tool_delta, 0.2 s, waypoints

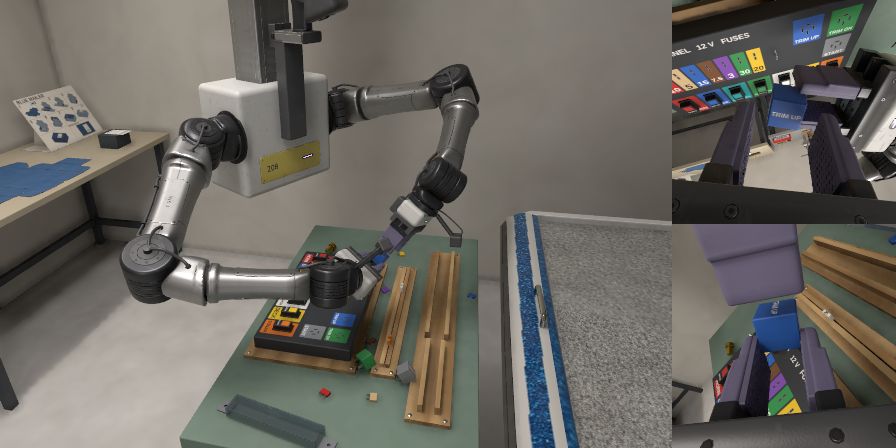R 62 556 931, 50 26 83, 68 48 -56, 27. L 106 514 950, -59 80 -4, -42 -35 -84, 44. Base. Camera 705, -1 44 90, 100 2 0

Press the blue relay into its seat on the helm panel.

R500500499500501499473 L500500500 B500500500
